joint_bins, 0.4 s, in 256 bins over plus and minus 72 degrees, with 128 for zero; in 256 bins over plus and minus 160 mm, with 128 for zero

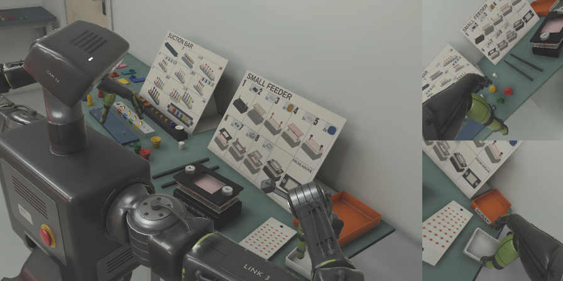R joints 95 88 -97 130 61 -61 50, 407 -336 872, 1 0 -100, 100 1 1, 72, tips 15 5 124, 24 90 125, 6 94 125, -10 40 66, -22 39 60. L joints 67 92 -50 126 93 -66 11, 383 331 961, 1 0 -100, -91 42 0, 96, tips 15 12 123, 21 -106 124, 4 -106 125, -13 -107 122, -28 -104 102. Torso joints 319. Base. Camera -315 -624 1563, 66 56 -50, 67 -74 5

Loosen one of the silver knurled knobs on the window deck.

147 110 131 135 136 99 157 115 128 136 128 128 119 128 128 116 128 128 128 128 128 128 128 128 128 128 128 128 128 128 255 128 128 128 128 128 128 128 128 128 128 128 128 128 128 128 129 128 128 128
